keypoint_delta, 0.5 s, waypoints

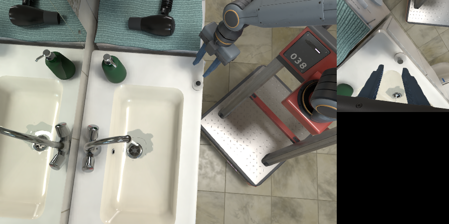R 116 916 338, -28 94 -21, 61 1 -79, 46. Camera 1853, 0 98 19, 100 0 0

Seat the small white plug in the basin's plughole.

R507551473484492492480491489
